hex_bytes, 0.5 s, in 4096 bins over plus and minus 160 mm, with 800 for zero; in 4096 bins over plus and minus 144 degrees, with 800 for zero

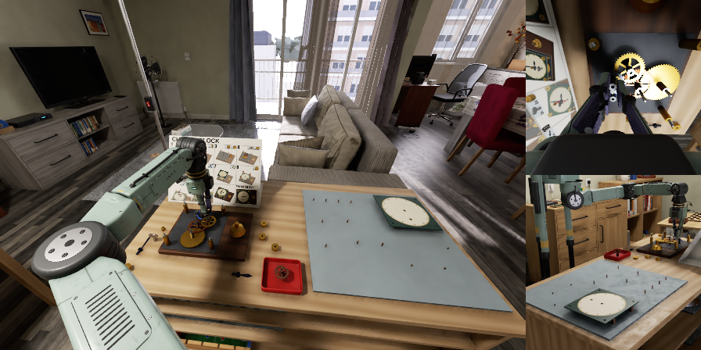R -221 514 548, 0 100 0, -10 0 -99, 10. Base. Camera 606, 0 56 83, 100 0 0

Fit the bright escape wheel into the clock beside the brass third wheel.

7FF7FF89C800800800F08800800800
